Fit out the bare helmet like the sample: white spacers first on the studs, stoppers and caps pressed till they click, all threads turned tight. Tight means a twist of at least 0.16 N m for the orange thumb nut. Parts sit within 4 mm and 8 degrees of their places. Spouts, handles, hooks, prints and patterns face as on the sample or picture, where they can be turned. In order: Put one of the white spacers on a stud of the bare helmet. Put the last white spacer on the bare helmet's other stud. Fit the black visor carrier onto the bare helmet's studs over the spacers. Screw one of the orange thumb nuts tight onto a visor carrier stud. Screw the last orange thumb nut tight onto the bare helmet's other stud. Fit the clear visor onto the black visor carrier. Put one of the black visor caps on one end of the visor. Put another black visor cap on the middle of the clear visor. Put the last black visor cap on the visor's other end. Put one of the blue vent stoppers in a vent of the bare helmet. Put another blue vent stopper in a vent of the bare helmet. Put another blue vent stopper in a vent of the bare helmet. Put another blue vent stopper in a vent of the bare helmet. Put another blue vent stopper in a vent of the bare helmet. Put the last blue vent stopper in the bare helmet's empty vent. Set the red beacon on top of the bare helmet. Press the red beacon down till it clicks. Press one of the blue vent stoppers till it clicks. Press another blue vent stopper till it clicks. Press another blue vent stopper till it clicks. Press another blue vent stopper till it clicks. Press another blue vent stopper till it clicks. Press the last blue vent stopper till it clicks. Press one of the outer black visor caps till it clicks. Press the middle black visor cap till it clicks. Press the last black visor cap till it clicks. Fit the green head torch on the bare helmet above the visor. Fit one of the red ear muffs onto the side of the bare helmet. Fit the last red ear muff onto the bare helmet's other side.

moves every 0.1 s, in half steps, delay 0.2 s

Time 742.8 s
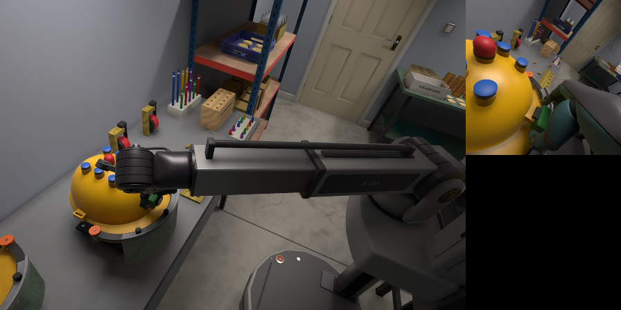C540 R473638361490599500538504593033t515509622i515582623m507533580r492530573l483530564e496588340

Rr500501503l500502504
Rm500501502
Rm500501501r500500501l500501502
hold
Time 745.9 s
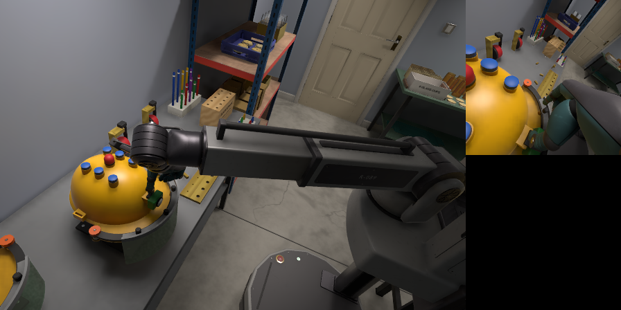C540 R474636371486599492536512593034t515511622i515584623m506536586r491532578l481532570e499585352

R497530499
R496536500
R496540500
R497502502502500499500
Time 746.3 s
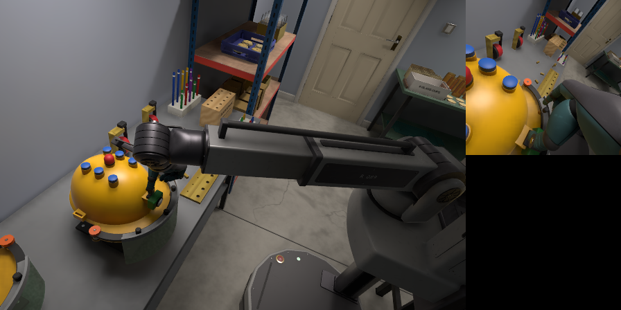C540 R475636371485598490535515592035t516510622i515584623m506536586r491532578l481532570e499585353

R496502500500500500500
hold
hold
R501504502t499500500
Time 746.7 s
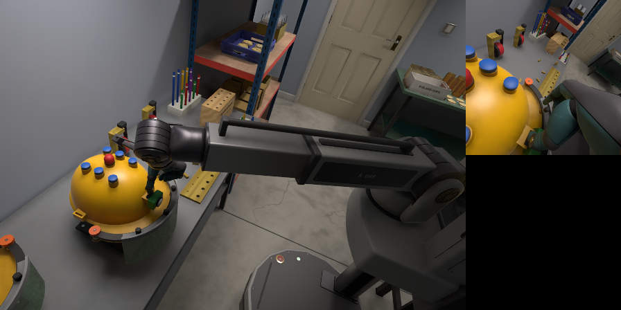C540 R474636371484598487535518592035t515510622i515584623m506536586r491532578l481532570e500584354

hold
R499500503
R499488503t498501500
R499478503t498501500
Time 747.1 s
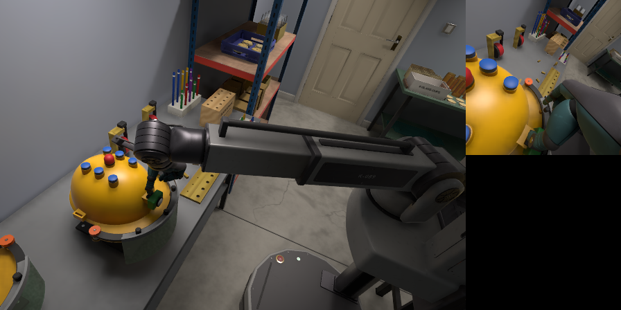C540 R474636371484598489535516592035t516510622i515584623m506536586r491532578l481532570e500584353

R501474502
R501480502t501500500
R499490503t501500500
hold
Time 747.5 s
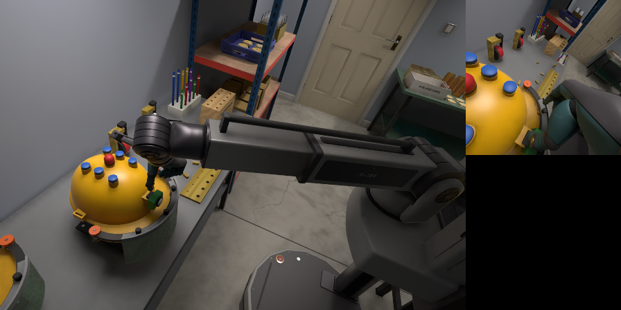C540 R474631371484598489535516592034t514511622i515584623m506536586r491532578l481532570e500580353

hold
R500498519
R502498538
R503498563
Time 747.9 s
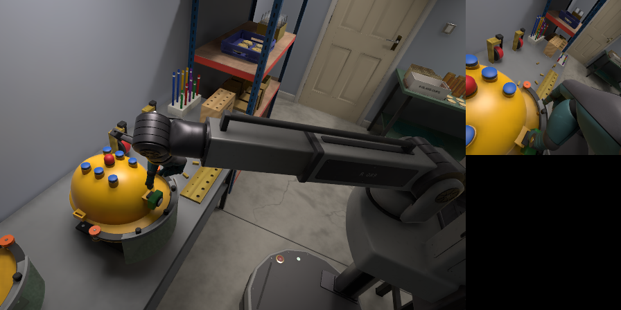C540 R474631372484598489535516592034t515511622i515584623m506536586r491532578l481532570e500580354

R505498583
R507496598
R509496606
R511498609
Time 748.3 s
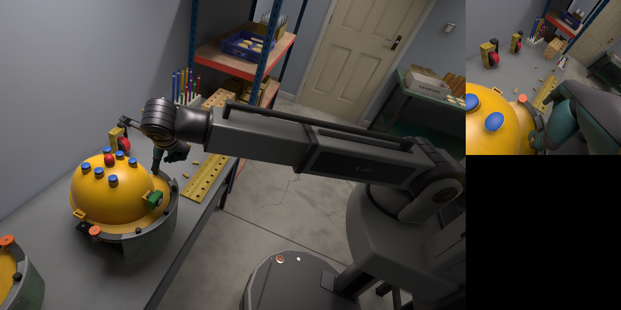C540 R475630389484598489535516592034t515511622i515584623m506536586r491532578l481532570e501579369

R511500609
R509500609
R508500607
R509500609
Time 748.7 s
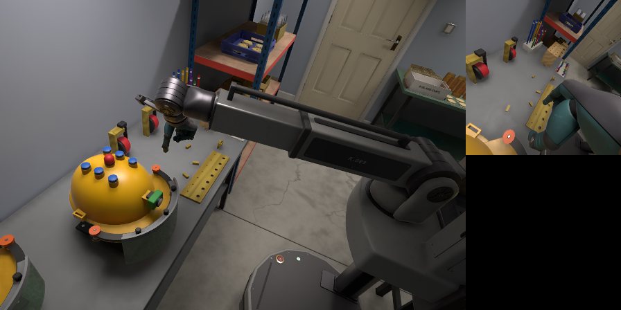C540 R477630413484598489535516592034t515511622i515584623m506536586r491532578l481532570e503579389

R508502607
R507504598
R507504586
R505504564
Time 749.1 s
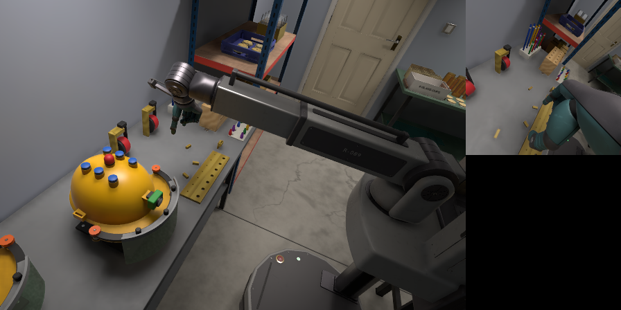C540 R479630436484598489535516592034t515511622i515584623m506536586r491532578l481532570e505579409

R504504542502500499500
R501502521
R500500507
hold
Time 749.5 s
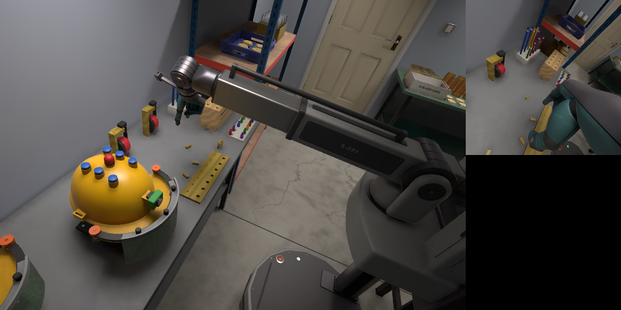C540 R480631446485598489535516592034t515511622i515584623m506536586r491532578l481532570e505580417

hold
hold
B506505500
B515514500
B525524500
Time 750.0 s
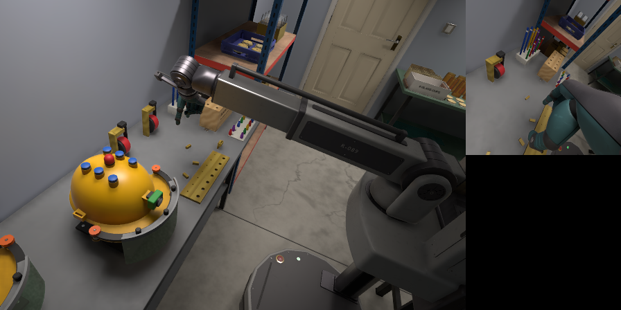C540 R480631446484598489535516592034t515511622i515584623m506536586r491532578l481532570e504580417

B533531500
B539537499
B543539499
B543540500
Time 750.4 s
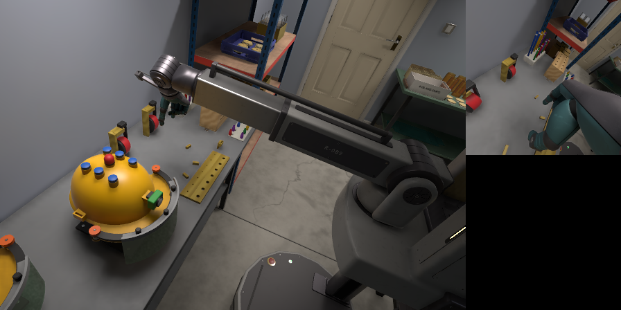C540 R461631439485598489535516592034t515511622i515584623m506536586r491532578l481532570e486580410

B540538500
B535533499
B528526499
B519517500
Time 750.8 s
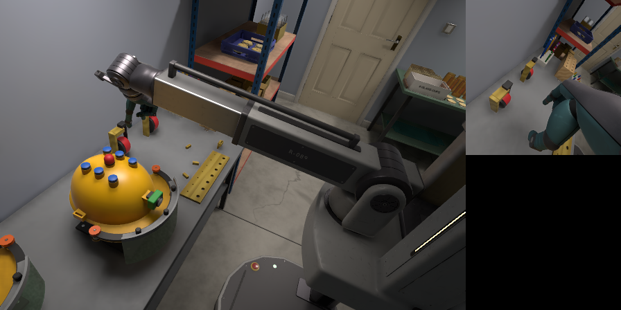C540 R438631430485598490536515592034t515511622i515584623m506536586r491532578l481532570e464580402

B509507500
hold
hold
hold
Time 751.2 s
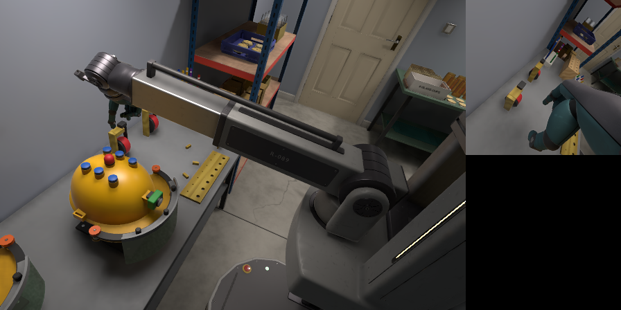C540 R432631429485598489536516592034t515511622i515584623m506536586r491532578l481532570e457580400

hold
hold
hold
R502502511500494500500t500501500i500498500
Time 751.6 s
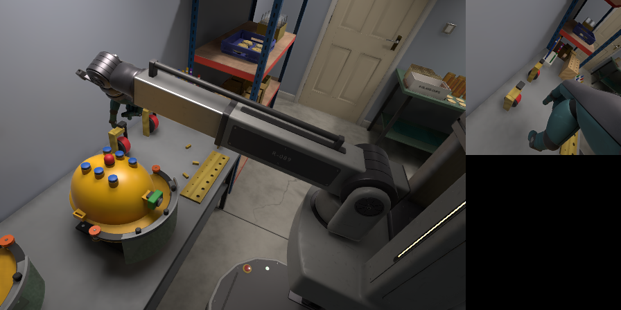C540 R432631429485598489536515592034t515511622i515584623m506536586r491532578l481532570e457580400

R502504522502488499500t500504500i500494500
R503508536501480497500t500508500i500494500
R503510547501474497500t500510500i500494500
R502512555503468498500i500494500
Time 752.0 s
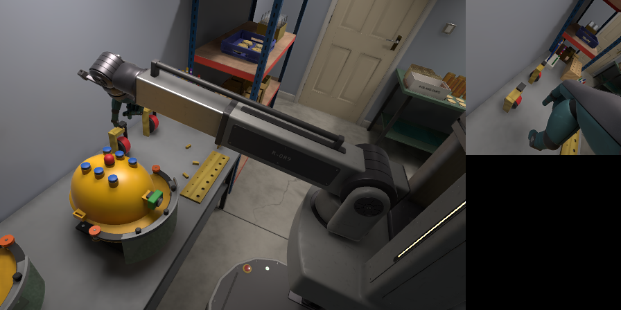C540 R433632433487598489527515595028t515514622i515580623m506536586r491532578l481532570e459581404

R505512560503464498500t500499500i500499500
R505514560503464498500t500505498i501487499m500499499r500499498l501500499
R504514561503466498500t500495500i500499500m500500501r500500499l501500500
R504514561505466497500t500498500i500499500m500500501
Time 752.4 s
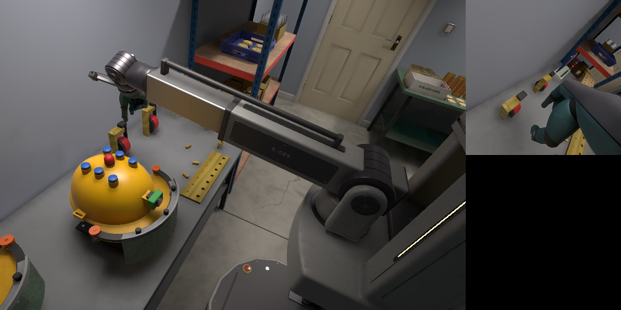C540 R434635445492599488502513599019t515520622i516574623m506536586r491531578l482532570e464584414

R505514560506464499500t500501501
R505514560504464500500t501515497i501487498m500500498r500499498l501500499
R505512560504464500500t500501500i500501500m500500499r500499500l500500501
R503512559504464500500t500503500i500499500
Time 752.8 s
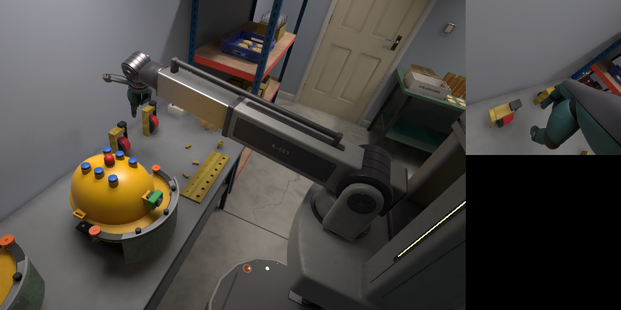C540 R435638459497599489475510596014t516523622i516569623m506536587r491531578l482532570e469587426

R504514558504464500500t499495501i499508501m500500501r500500501
R505514560504466500500
R505514560504466500500i499503500
R505514560505464501500
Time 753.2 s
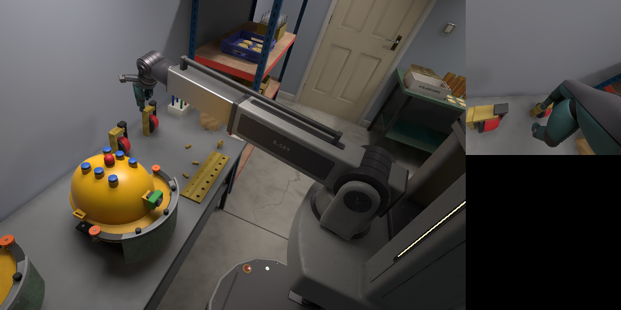C540 R436641472500600492450507586016t515523622i515572623m506536587r492531578l482532571e473590440

R504512558504464502500
R504514558504464502500
R505514560505464501500
R507514559505464501500
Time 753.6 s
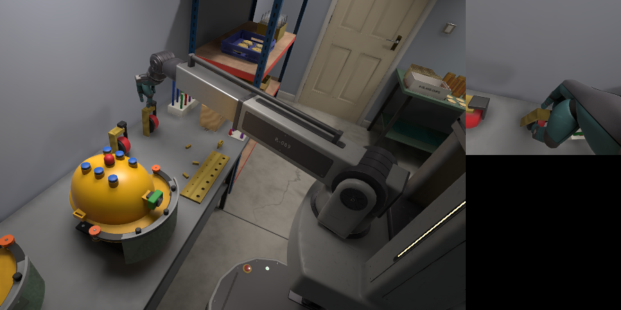C540 R437644485501600495428504569017t515522622i515573623m506536587r492531578l482532571e478593455

R504512558504466502500
R504512554503468501500
R505512548503470501500
R504508535504478502500
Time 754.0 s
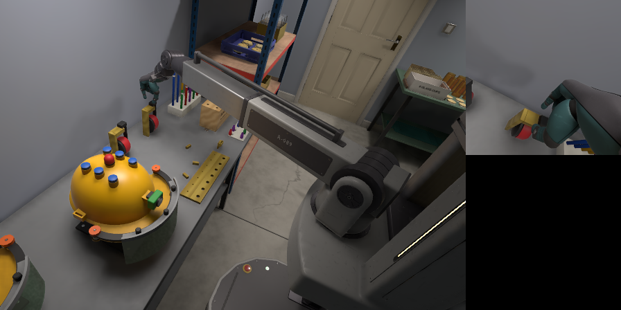C540 R438647497501600498412502548017t515522622i515573623m506536587r492531578l482532571e481596471

R502504522503486501500
R501502509
R499502503
hold
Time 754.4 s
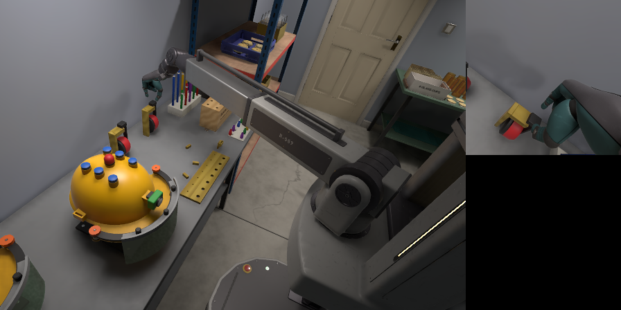C540 R438648503500600500407500537017t515522622i515573623m506536587r492531578l482532571e482597478

R500500500
hold
hold
hold
R499500498
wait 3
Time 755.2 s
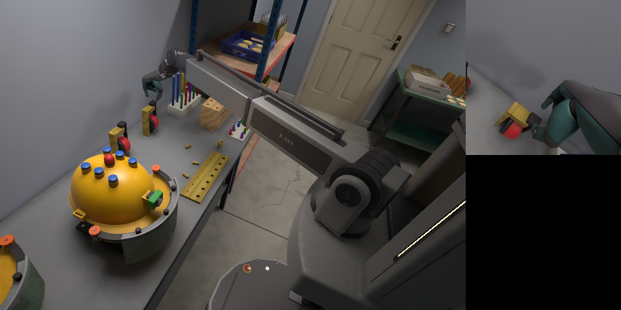C540 R438648503500600500407500537017t515522622i515573623m506536587r492531578l482532571e482597478

R499510498
R501518497
R499524498
R500526500
R500522500
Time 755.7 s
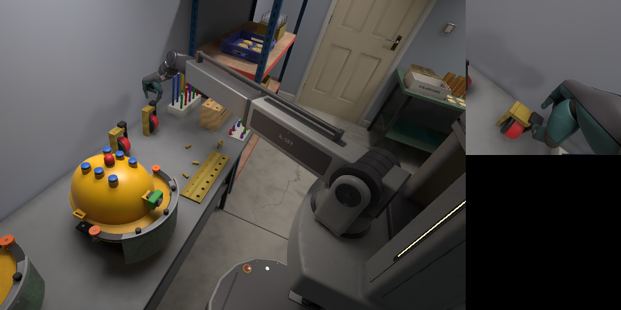C540 R439651502500600500407500537017t515522622i515573623m506536587r492531578l482532571e482600477

R500518500
R500512500
hold
hold
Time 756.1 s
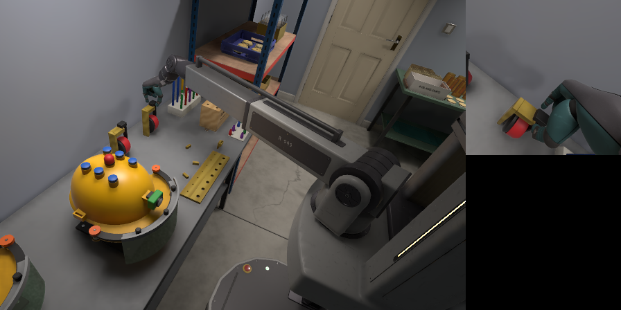C540 R439655502500600500407500537017t515522622i515573623m506536587r492531578l482532571e483604477

hold
Rt500503500i500498500
Rt500507500i500495500
Rt500510500i500492499
Rt500511500i501490499
Rt500501500i500498500r500500499
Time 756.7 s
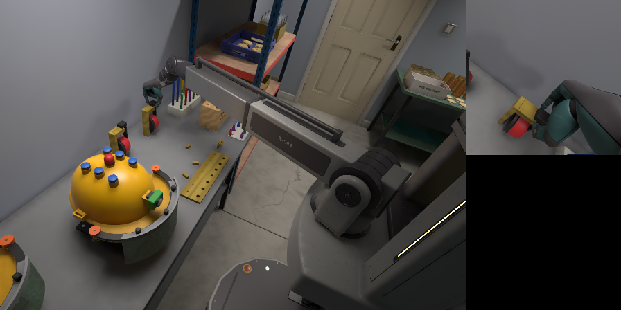C540 R439656502500600500407500537011t515527622i515569623m506536587r492531578l482532571e483604477

Rt501506497i501492499m500499497r500500497l501500498
Rt502515493i503483495m500498496r500499496l502499496
Rt503520491i504478493m500498496r500499496
Rt502519492m500498496r500499496l502500496
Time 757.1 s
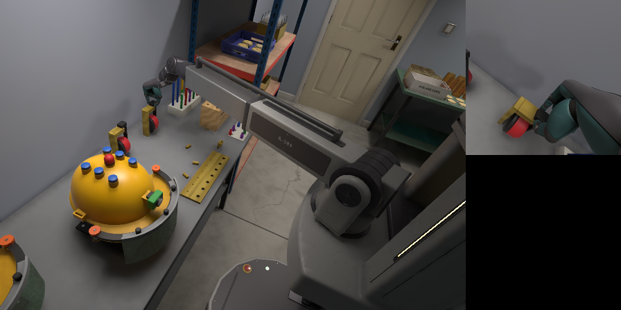C540 R439656502500600500407500537004t515531621i515565623m506536585r492531577l482532569e483604477

Rt502520492i503478493m501498496r500499496l502500496
Rm501499496r500499496l501499496
Rm500499496r500499496l501499496
Rm500499496r500499496l501499496
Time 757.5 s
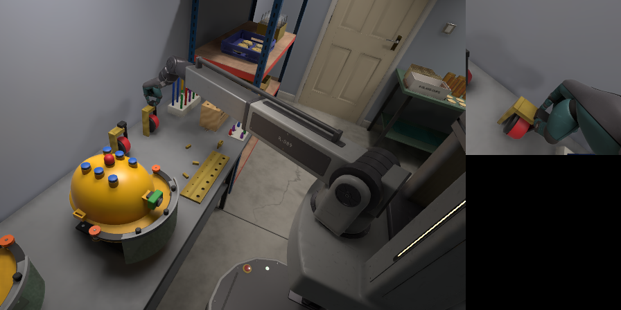C540 R439656502500600500407500537001t515532621i516564622m507533580r492530573l484531564e483604477

Rl501499502
Rm500499498
hold
hold
hold
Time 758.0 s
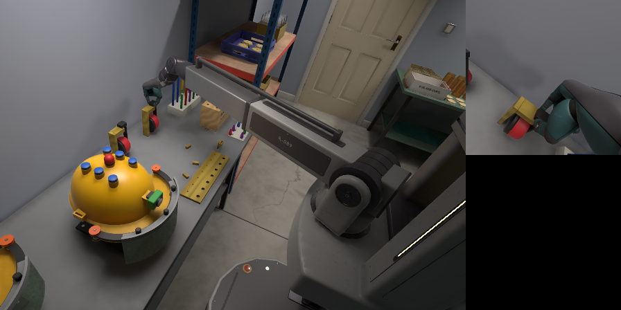C540 R439656502500600500407500537001t515532621i516564622m507532576r492529570l484529562e483604477

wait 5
R497484499
R500472500
R506472499
R513480499
R527486498
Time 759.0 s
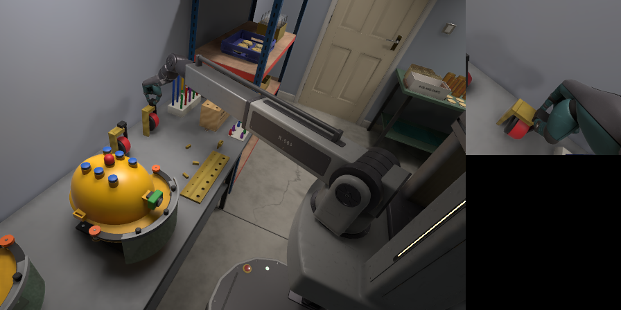C540 R439652502500600500407500537001t515532621i516564622m507532576r492529570l484529562e483600477

R539492495
R548498490
R553500483
R553498464
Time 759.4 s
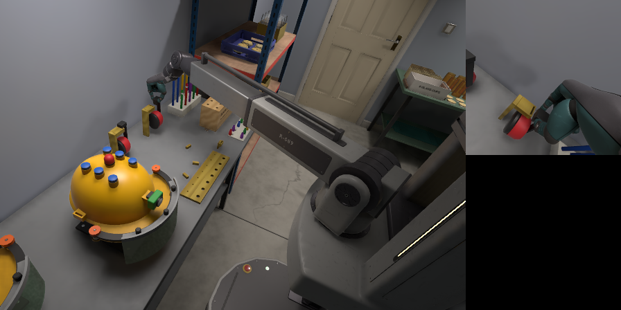C540 R446650501500600500407500537001t515532621i516564622m507532576r492529570l484529562e491599475

R548496444
R536494420
R525492401
R514490394497500499500
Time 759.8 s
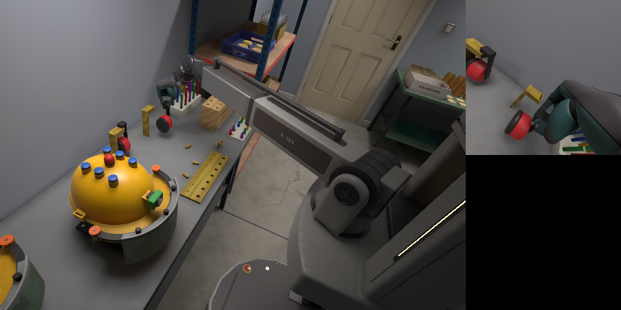C540 R457649491500600501407500537001t515532621i516564622m507532576r492529570l484529562e501598463

R505490392
R499492393
R494492392
R488492393
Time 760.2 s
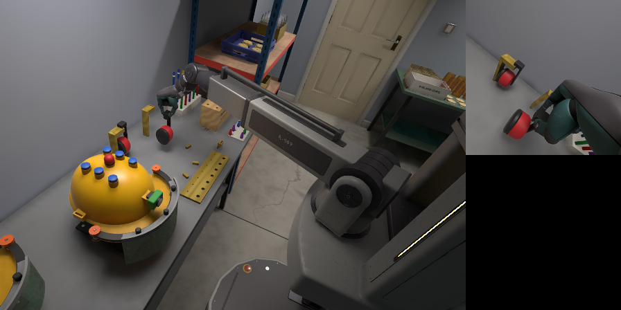C540 R460647468500600500407500538001t515532621i516564622m507532576r492529570l484529562e505596441

R485490393
R481490395
R480492396496498500500
R478492397
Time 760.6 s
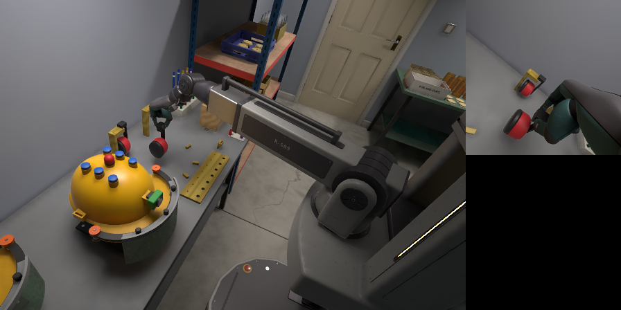C540 R457645444500600500407500538001t515532621i516564622m507532576r492529570l484529562e504594420

R476492398
R479494403
R484496414
R491496438
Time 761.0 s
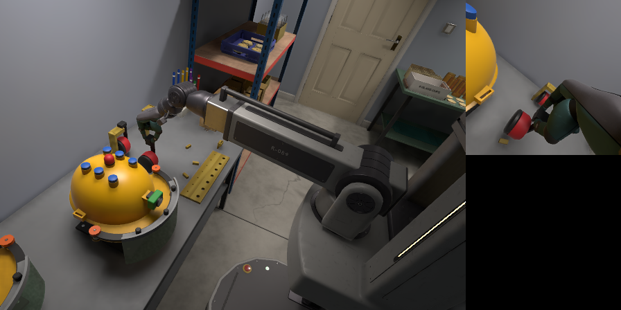C540 R453644420500600499407501537001t515532621i516564622m507532576r492529570l484529562e502593401

R495498461
R496500481
R498500497
hold
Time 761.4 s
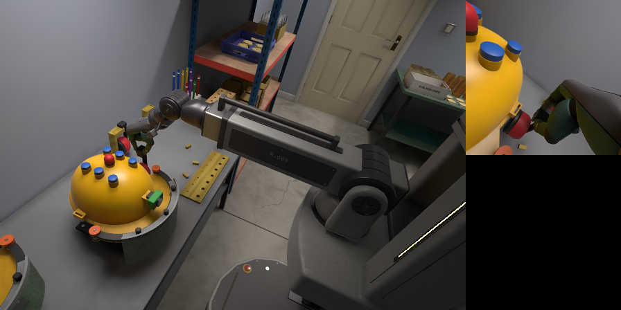C540 R451643408500600499407501537001t515532621i516564622m507532576r492529570l484529562e501593393

hold
hold
hold
R499500503
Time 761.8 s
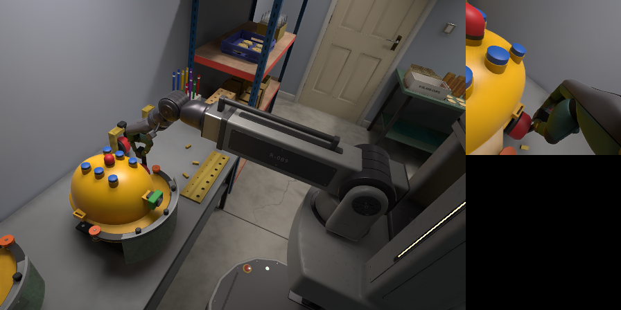C540 R451643408500600498407501537001t515532621i516564622m507532576r492529570l484529562e501593393

R499500505
hold
hold
R500500500
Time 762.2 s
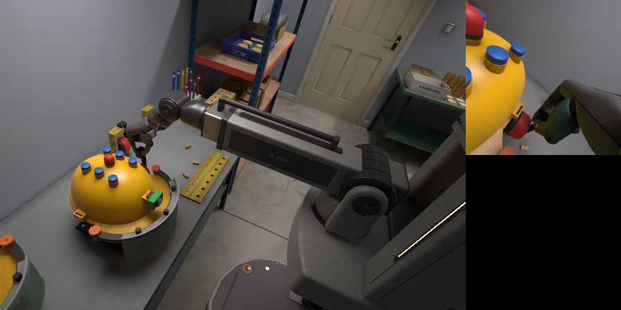C540 R451643408500600498407501537001t515532621i516564622m507532576r492529570l484529562e501593393

hold
R497502495497500502500
R494504485493502504500
R491506477493502504500
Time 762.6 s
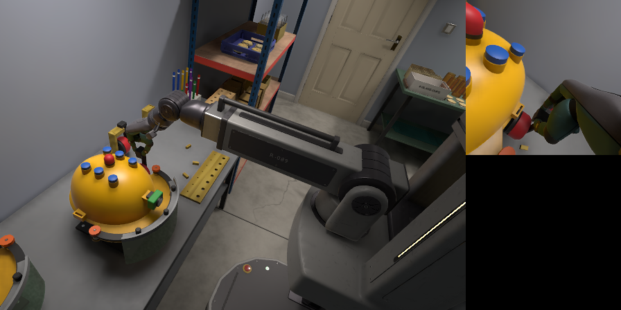C540 R451643408500600498407501537001t515532621i516564622m507532576r492529570l484529562e501593393

R489504474
R490502476
R492502479
R496500489
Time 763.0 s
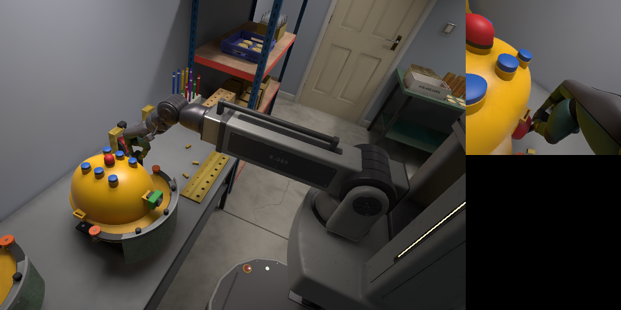C540 R449644402498600494407500538001t515532621i516564622m507532576r492529570l484529562e500594390

hold
R498500501
hold
hold
